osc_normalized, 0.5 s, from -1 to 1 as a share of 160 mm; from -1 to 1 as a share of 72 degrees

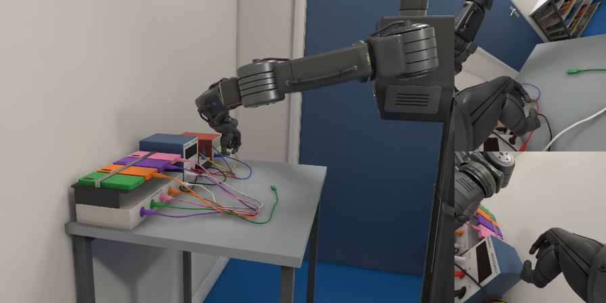R 647 -165 1027, 52 36 -77, 47 63 61, 6, tips 15 26 90, 15 53 92, 5 37 62, -8 34 56, -18 33 50. L 526 -66 924, 8 -6 -99, 33 94 -3, 7, tips 15 -26 90, 15 -53 92, 5 -37 62, -8 -34 55, -18 -33 50. Base. Camera 178 1184 1255, 27 -93 -24, -96 -28 1

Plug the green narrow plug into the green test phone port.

[0.000, 0.000, 0.000, 0.000, 0.000, 0.000, 0.83, 0.000, 0.000, 0.000, 0.000, 0.000, 0.000, 0.000, 0.000, 0.000, 0.000, 0.000, 0.000, 0.000, 0.000, 0.000, -0.392, -0.103, -0.251, -0.029, -0.022, -0.413, 0.85, 0.000, 0.000, 0.000, 0.000, 0.000, 0.000, 0.000, 0.000, 0.000, 0.000, 0.000, 0.000, 0.000, 0.000, 0.000, 0.000, 0.000, 0.000]
